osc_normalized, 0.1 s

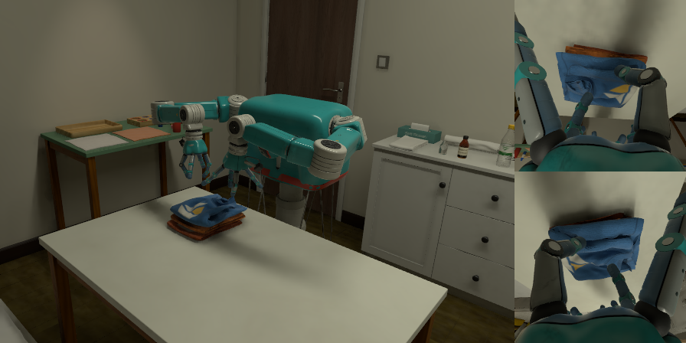R 412 -112 154, 4 15 -99, -59 80 10, 44, tips 0 -34 124, 96 0 109, 0 24 124, -96 0 108. L 416 69 157, 4 -15 -99, 58 81 -10, 44, tips 0 34 123, 96 0 109, 0 -24 124, -93 0 112. Base. Camera 1292 971 655, -70 -63 -33, -68 73 3

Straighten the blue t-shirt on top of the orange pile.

[-0.016, 0.003, -0.010, 0.018, 0.009, -0.025, 0.53, 0.000, 0.028, 0.000, 0.000, 0.000, 0.000, 0.000, 0.000, 0.000, 0.000, 0.000, 0.000, -0.017, 0.000, -0.012, -0.022, 0.002, 0.017, 0.52, 0.000, -0.034, 0.000, 0.000, 0.000, 0.000, 0.000, 0.007, 0.000, 0.000, 0.000, 0.000, 0.000, 0.000, 0.000]
